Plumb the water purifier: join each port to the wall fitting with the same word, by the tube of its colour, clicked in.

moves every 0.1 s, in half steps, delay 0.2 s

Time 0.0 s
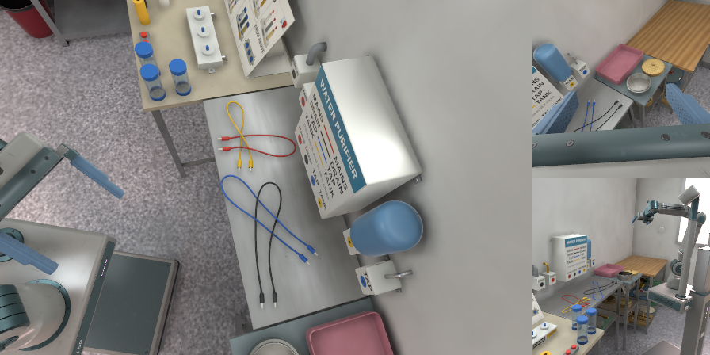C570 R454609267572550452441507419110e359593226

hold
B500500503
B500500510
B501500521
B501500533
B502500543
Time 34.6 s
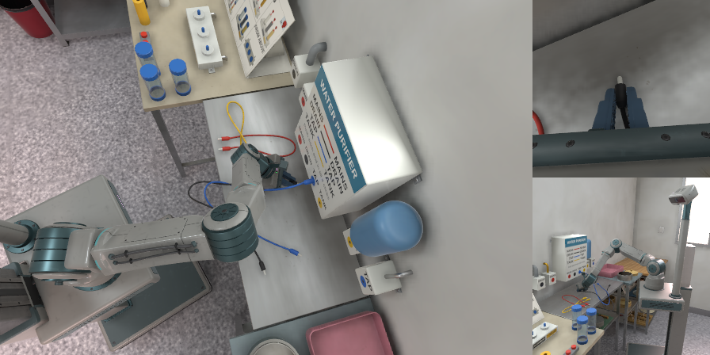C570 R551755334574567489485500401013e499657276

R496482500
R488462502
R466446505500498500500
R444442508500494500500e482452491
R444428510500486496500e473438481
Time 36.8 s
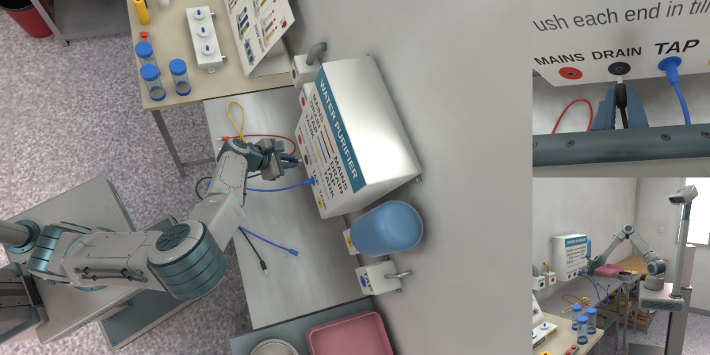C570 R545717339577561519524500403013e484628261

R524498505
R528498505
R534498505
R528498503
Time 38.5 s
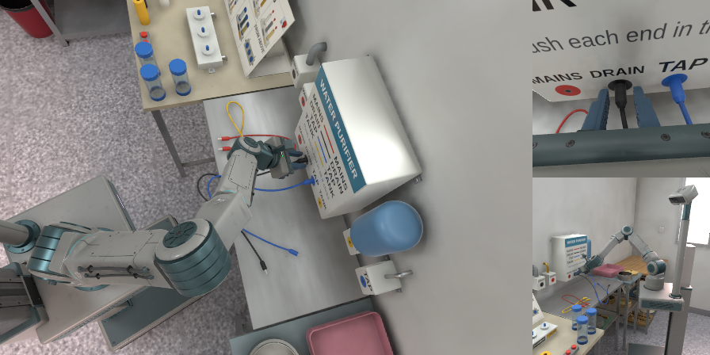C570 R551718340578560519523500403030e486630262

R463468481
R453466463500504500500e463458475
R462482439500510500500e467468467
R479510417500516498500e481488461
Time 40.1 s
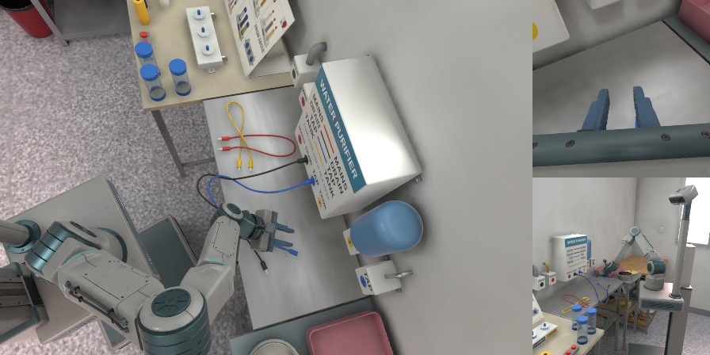C570 R543734281581557487484500401030e481634235

R502536494
R500516500
hold
hold
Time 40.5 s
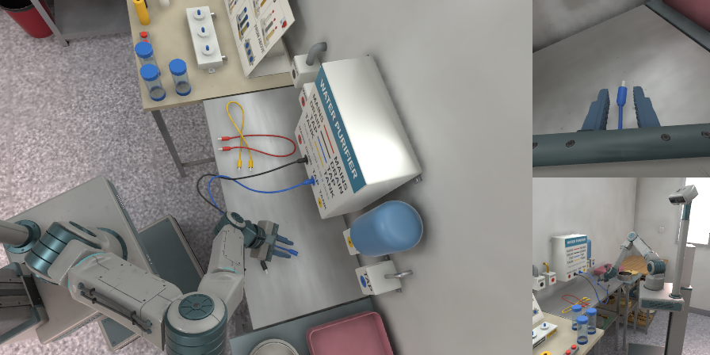C570 R544746276580557480476500403030e487645234

hold
hold
R512512498
R522524497
R526530495
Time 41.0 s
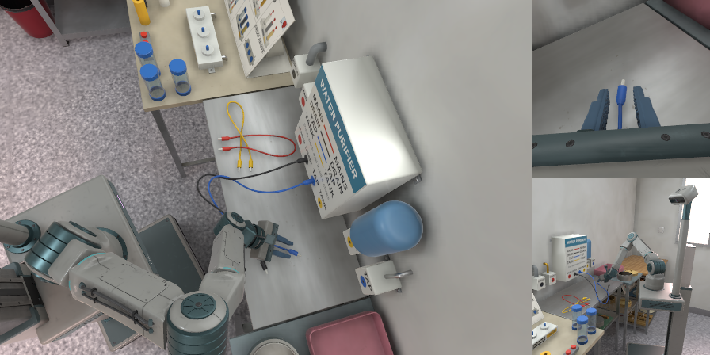C570 R544747276580557480476500403030e487645234

R520528497498500498500
R512526498e512532496
R508524498
R504514496
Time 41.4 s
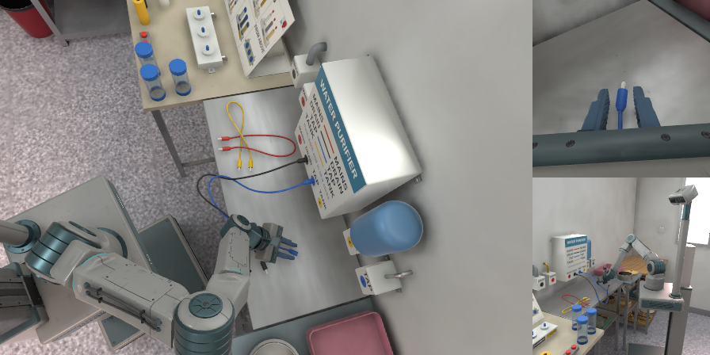C570 R549752275580557480476500403030e490650234

R502506500
hold
R500500500500500500470
hold
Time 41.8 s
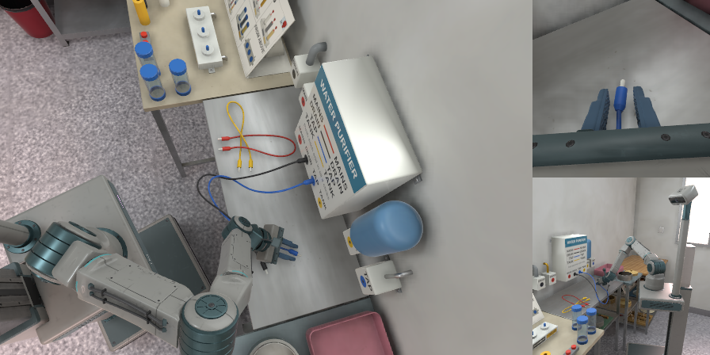C570 R550755275580556480476499403030e491654233

hold
hold
hold
hold
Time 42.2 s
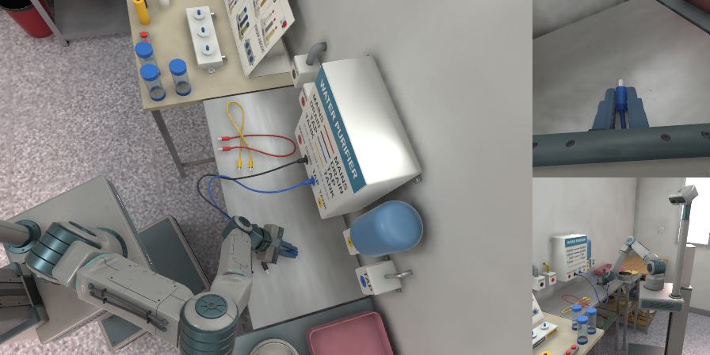C570 R550755275580556480476499403013e491654233

R496480494500504500500
R490458484500510500500
R479438473500518500500
R473436463500526500500
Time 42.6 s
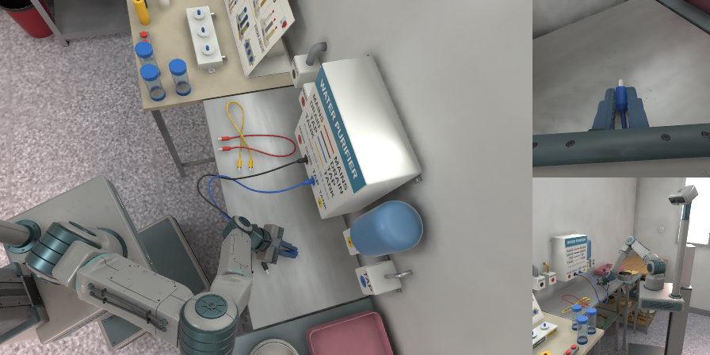C570 R550754275580556479475499403014e491653233

R471454457500534500500
R471478455500538502500
R469496455500540502500
R469504457500540500500
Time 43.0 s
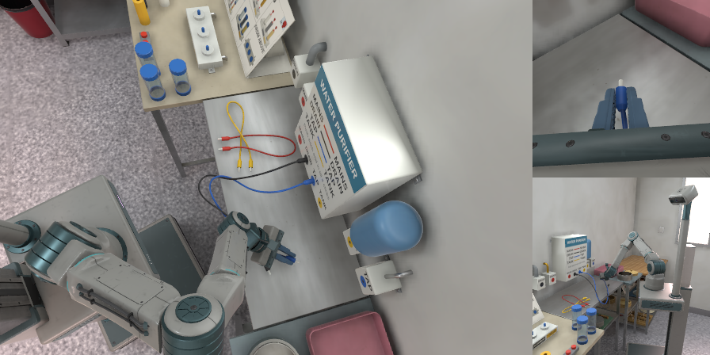C570 R544742268575556466459500409014e486643233

R469506457500540500500
R469504457500540500500
R467504457500540500500
R467504459500540500500e508520496
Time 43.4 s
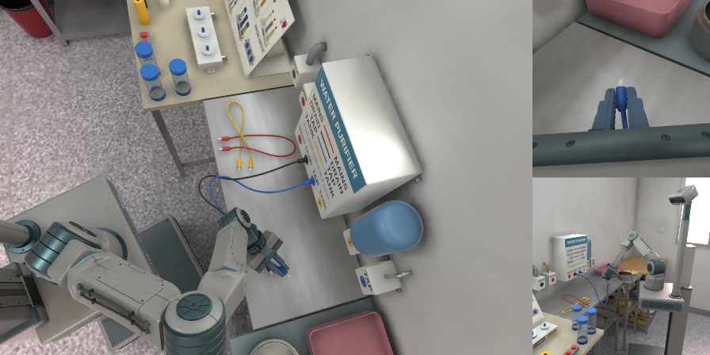C570 R538743259563557447435500424014e487644234

R467504459500540500500
R467506459500540500500
R471514465500534500500
R475524471500528502500
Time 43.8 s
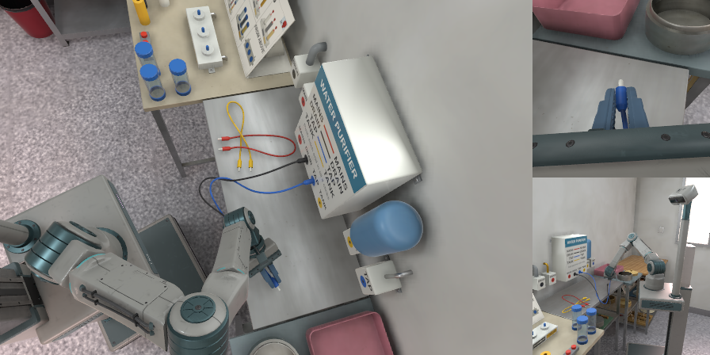C570 R531743250546557431417500445013e488646233

R481534477500520502500
R485540482500514500500
R490542490500508500500e514540496
R492536492500504500517
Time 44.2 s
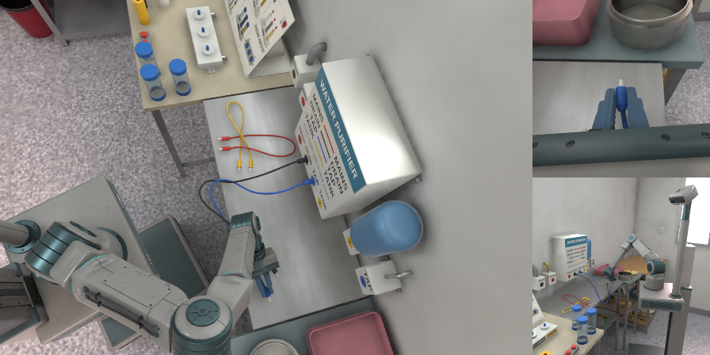C570 R526748244530557424407500463013e489651231

R496522494500502500500
R498508498
hold
hold
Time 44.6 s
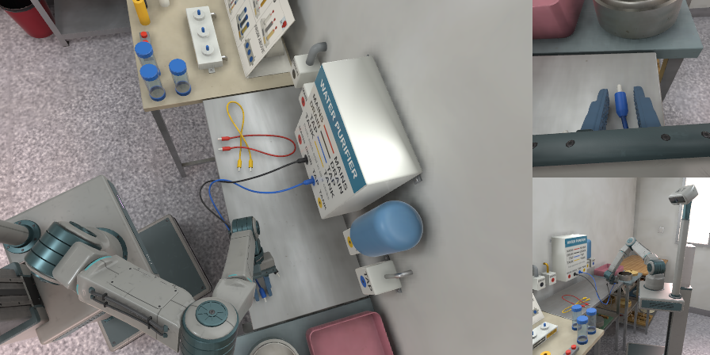C570 R524755242527557422406500467030e491657231

hold
hold
hold
hold
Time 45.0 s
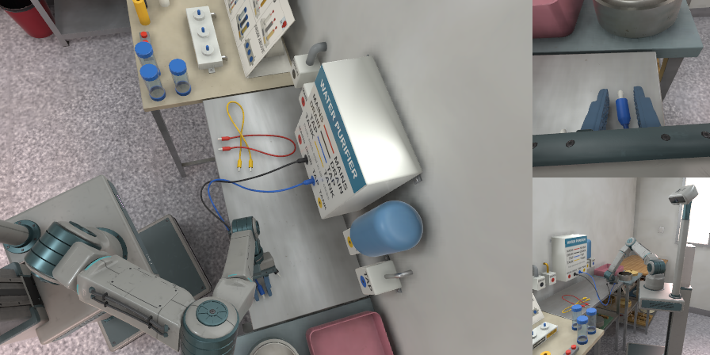C570 R524755242527557422406500467030e491657231

R500476500
R500454504500498500500
R501440518500486500500
R499444534502472500500e476446501
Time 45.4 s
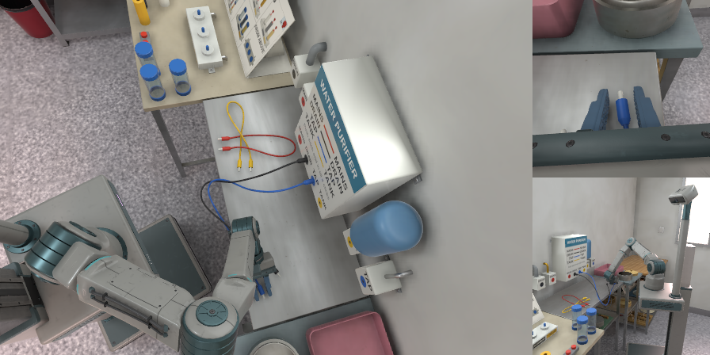C570 R524753242527557422406500467030e491656231

R499454544502464500500e478454501
R499468546502462500500
R499476548502460502500
R498478550502458502500
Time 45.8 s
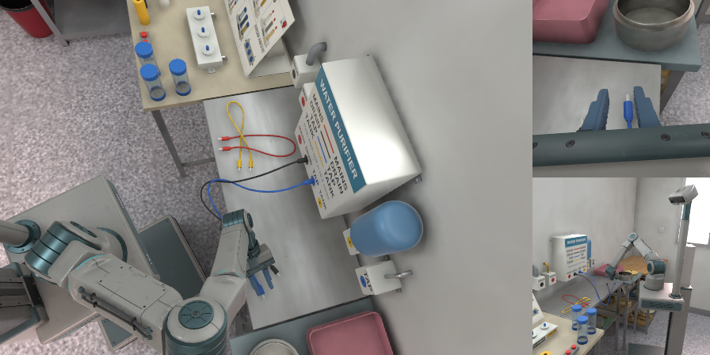C570 R524742248540557428412500452030e486645231

R498478550502460502500
R500478552502460502500
R508480556502460502500e482476499
R518480557502458502500e484480496
